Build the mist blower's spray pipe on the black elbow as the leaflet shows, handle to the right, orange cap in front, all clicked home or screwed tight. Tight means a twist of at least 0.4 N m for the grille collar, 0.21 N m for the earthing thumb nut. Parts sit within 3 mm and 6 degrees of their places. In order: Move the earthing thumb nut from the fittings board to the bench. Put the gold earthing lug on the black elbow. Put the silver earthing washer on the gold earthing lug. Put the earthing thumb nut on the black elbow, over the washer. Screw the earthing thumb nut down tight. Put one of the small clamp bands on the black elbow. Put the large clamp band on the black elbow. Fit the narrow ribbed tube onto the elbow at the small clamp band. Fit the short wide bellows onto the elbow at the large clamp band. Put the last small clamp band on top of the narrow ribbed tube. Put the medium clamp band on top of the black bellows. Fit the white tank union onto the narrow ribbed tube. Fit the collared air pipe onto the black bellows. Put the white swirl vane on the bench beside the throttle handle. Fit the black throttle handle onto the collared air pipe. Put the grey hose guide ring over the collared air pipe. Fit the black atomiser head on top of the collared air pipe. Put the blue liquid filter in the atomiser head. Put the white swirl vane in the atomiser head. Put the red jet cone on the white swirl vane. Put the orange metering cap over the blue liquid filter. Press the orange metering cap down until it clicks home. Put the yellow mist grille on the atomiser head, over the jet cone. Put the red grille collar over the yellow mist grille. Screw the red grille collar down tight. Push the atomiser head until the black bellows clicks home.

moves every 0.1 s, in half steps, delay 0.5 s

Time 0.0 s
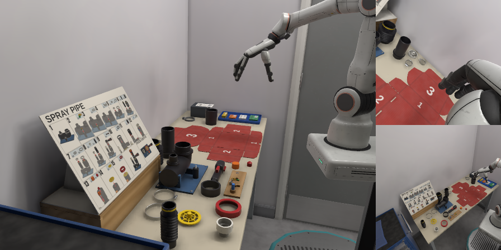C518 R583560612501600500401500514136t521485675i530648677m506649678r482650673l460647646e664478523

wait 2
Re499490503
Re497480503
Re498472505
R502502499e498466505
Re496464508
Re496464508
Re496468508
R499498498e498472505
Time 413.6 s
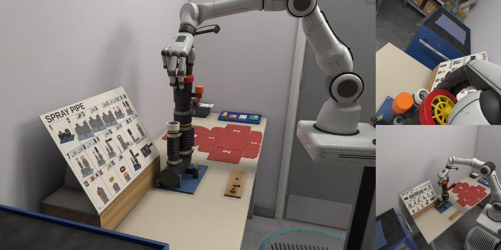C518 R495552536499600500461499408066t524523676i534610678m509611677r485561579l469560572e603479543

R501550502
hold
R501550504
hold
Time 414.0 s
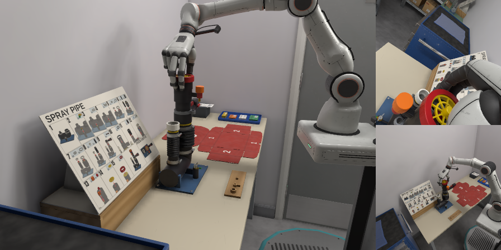C518 R496553536498600500461499408066t524523676i535609678m509610677r485561579l469560572e604478543

hold
R501540504
R501530504
R501522502
R501514502
R503512501
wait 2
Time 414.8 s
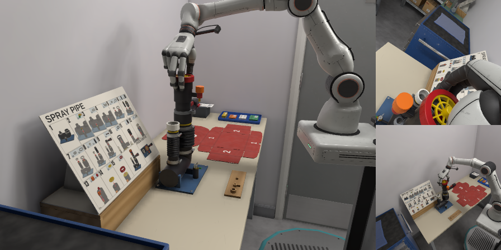C518 R496553536499600500461499408066t524523676i534609678m509610677r485561579l469560572e604478543

Rt501534493i498483497m500483496
Rt500512499i499494499m500494499
Rt500499500i500501500m500501500
Rt500499500i500501500m500501500
Rt500499500i500502500m500501500
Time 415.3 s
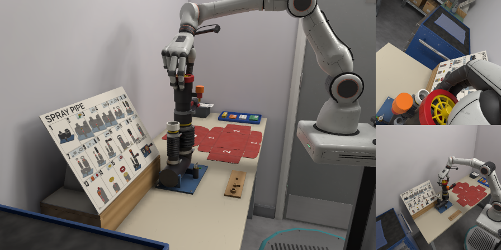C518 R495552536499600499461499408066t524522676i535609678m509610677r485561579l469560572e604479543

Rt500498500i500502500m500502500
Rt500494500i500505500m500505500r500499502l500499502
R503498501t498489500i499510500m500512500r501496504l500500504
Rt498487500i499514500m500515501r500498508l500498505
Rm500510501r500499506l501497508
Rt499496500i500505500m500503500r500500504l501498505
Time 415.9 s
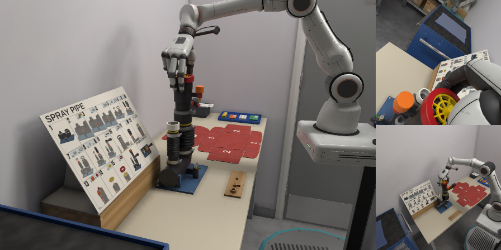C518 R495554536500600500461500408071t524520676i535612678m509613677r485561579l469560572e603479543

Rm500499500r500500503
R503496501r500500503l501500502
R503476501r500500503
R503450501r500500503l500500502
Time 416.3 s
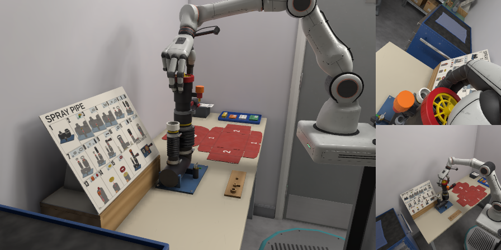C518 R495554536500600500461500408093t523509676i534623678m509625677r486557584l468559576e603479543

R503422501r500500503l500499502
R508408497
R531418491l501499501
R556440484
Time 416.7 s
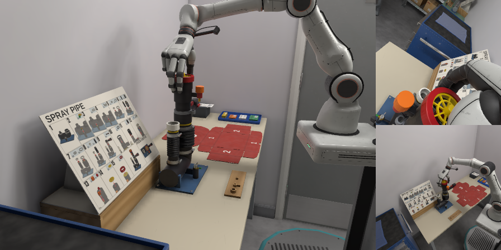C518 R495554536500600500461500408101t522505676i534627678m509627678r486557590l469557582e603479543

R560462483
R546480485
R524494491
hold
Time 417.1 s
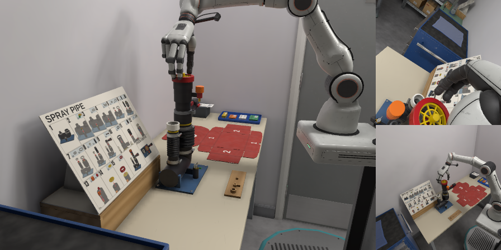C518 R496539536499600500461500408101t521505676i534627678m509627678r486557593l469556584e605478543

R503500501
hold
R504500499502500499500
R510504481510502503500
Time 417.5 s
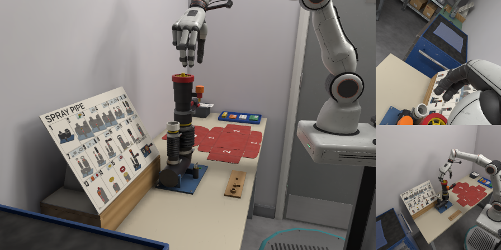C518 R506530532499600500461500408101t521505676i534627678m509627678r486557594l470555585e615472540

R517510460518504508500
R525516435529508515500
R531522421538510518500
R535530415546512521500
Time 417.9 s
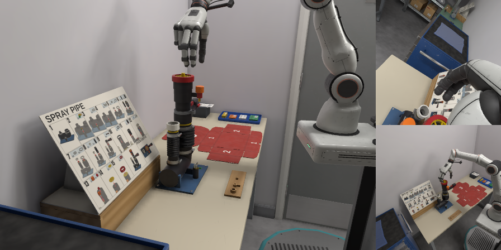C518 R507530532500600500461500408101t521505676i534627678m509627678r486557594l470555585e616472540

R536538423549512525500
R534546441548510525500
R529548462542510523500
R526554478540510522500
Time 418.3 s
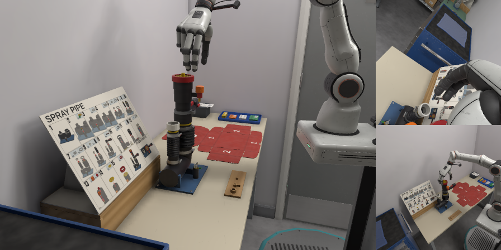C518 R510532525495599513457510410101t521505676i534627678m509627678r486557594l470555585e624468535

R523558487541508519500
R523560494541508519500
R522562496541508519500
R522566501544510520500
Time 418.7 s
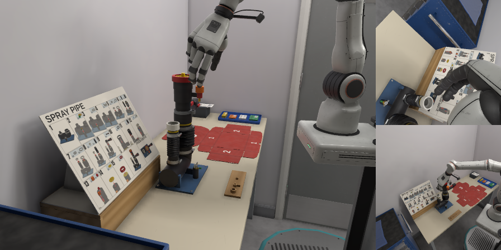C518 R516540511484586548446533423101t521505676i534627678m509627678r486557594l470555585e640465529

R518572508546510521500
R511576519548510521500
R500574540540510517500
R488562555528506513500
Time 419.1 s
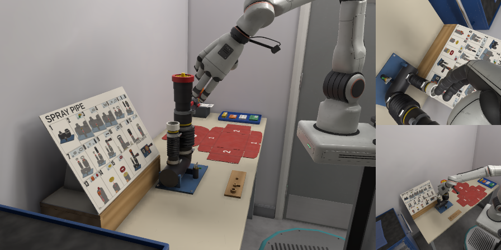C518 R520551509477564574434546440101t521505676i534627678m509627678r486557594l470555585e642465527

R488546555520504508500
R489528545512502504500
R491514535
R495508532
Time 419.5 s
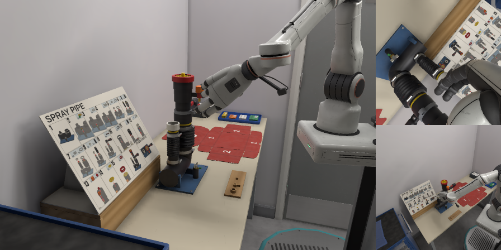C518 R523565511477532592423551463101t522505676i534627678m509627678r486557594l470555585e631467517

R497502520
hold
hold
R503498501
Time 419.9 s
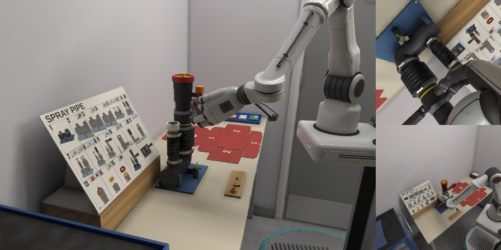C518 R520574521479515597418550474101t522505676i534627678m509627678r486557594l470555585e621472511

R501496504
R499496509
R497494514
R499496515
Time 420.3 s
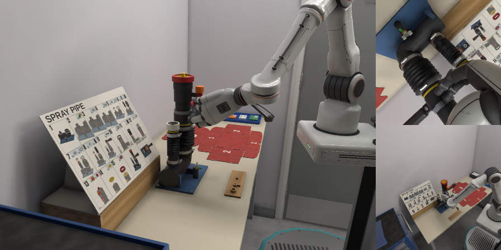C518 R519575525479515597418551474101t522505676i534627678m509627678r486557594l470555585e620472511

R503498514
R506498511
R505498509
hold
R502500506
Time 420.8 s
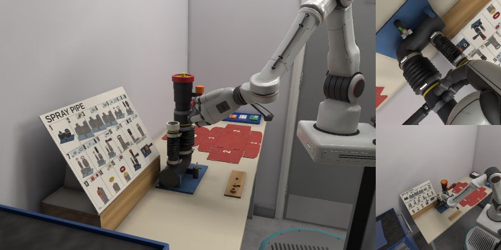C518 R518575527479515597418551474101t522505676i534627678m509627678r486557594l470555585e620472512

hold
hold
R503498501
R503500490
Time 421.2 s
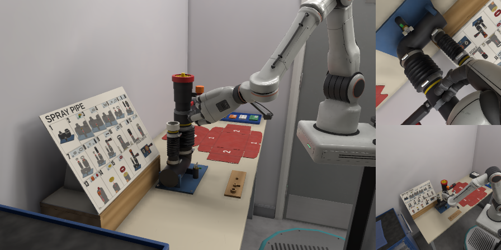C518 R519574529479515597418551474101t522505676i534627678m509627678r486557594l470555585e621471513

R504500475
R509498465
R515494460
R523482453
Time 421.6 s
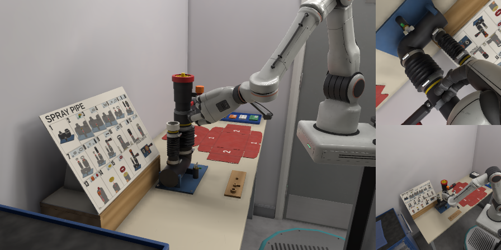C518 R519575529479515597418551474101t522505676i534627678m509627678r486557594l470555585e621471513

R531472444
R535466438
R537464438
R532468448
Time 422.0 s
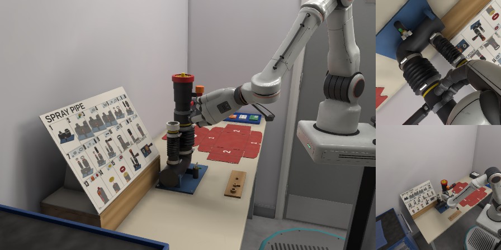C518 R520575524479515597418551474101t522505676i534627678m509627678r486557594l470555585e620472511

R523478464
R512488485
R503496497
hold
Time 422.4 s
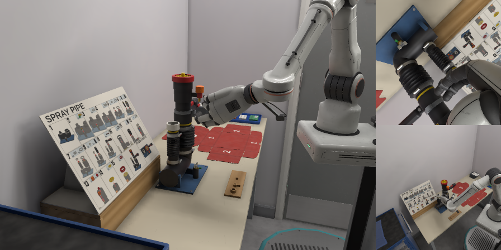C518 R526569510478515596418550473101t522505676i534627678m509627678r486557594l470555585e625471508

hold
hold
hold
hold
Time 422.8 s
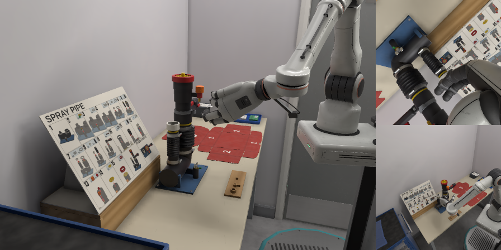C518 R530565503478515596418550473101t522505676i534627678m509627678r486557594l470555585e627471508

R501498504
hold
hold
hold
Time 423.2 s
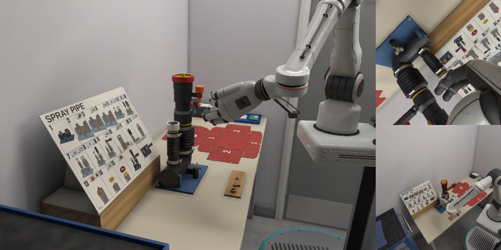C518 R530565503479515597418551474101t522505676i534627678m509627678r486557594l470555585e627471507

hold
hold
hold
hold
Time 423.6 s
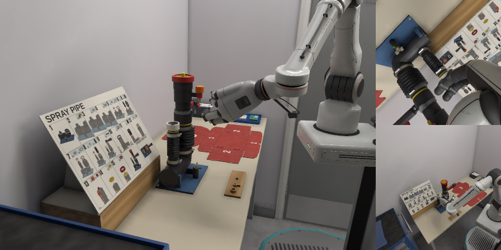C518 R530565503479515597418551474101t522505676i534627678m509627678r486557594l470555585e627471507

hold
hold
hold
hold
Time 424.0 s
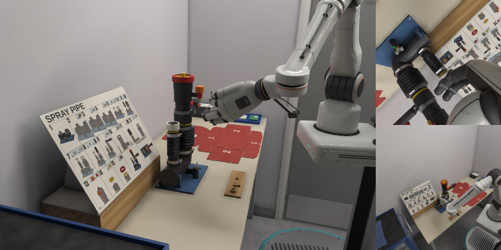C518 R530565503479515597418551474101t522505676i534627678m509627678r486557594l470555585e627471507

done
